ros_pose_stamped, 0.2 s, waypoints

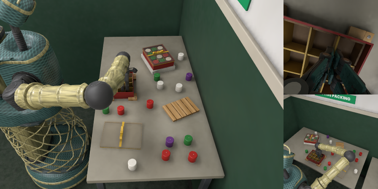R 579 54 44, 1 0 -100, 6 -100 0, 2. Base. Camera 698 -1057 1098, -1 71 -71, 100 2 1
pose: {position: {x: 0.5790, y: 0.0545, z: 0.0444}, orientation: {x: 0.999, y: 0.032, z: 0.003, w: 0.002}}
gripper: {position: 0.0022}
base: {forward: 0.0000, left: 0.0000, turn_left: 0.000}

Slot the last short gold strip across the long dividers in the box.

pose: {position: {x: 0.5791, y: 0.0543, z: 0.0383}, orientation: {x: 0.999, y: 0.032, z: 0.005, w: 0.001}}
gripper: {position: 0.0000}
base: {forward: 0.0002, left: 0.0000, turn_left: 0.000}
